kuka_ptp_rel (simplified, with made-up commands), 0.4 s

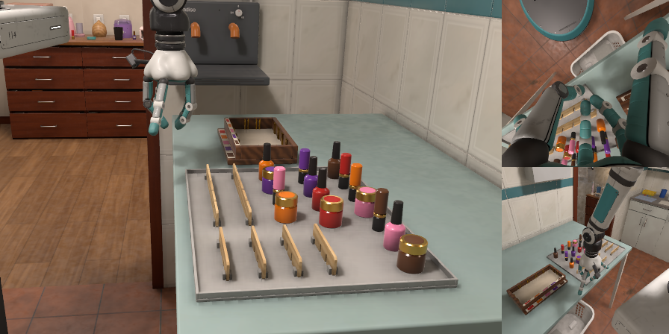R joints -11 27 133 0 20 -2, 425 74 113, 1 0 -100, 97 22 0, 15, tips 0 -15 147, 110 -35 132, 9 13 146, -9 13 146, -110 -35 132. Torso joints 858. Base. Camera 669 -995 394, -7 94 -33, 100 8 3

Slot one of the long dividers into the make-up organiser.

PTP_REL {A1 -0.34, A2 -0.04, A3 0.04, A4 -0.29, A5 -0.01, A6 0.61}
SET_base({forward 55.8, left -80.3, turn_left -0.17})
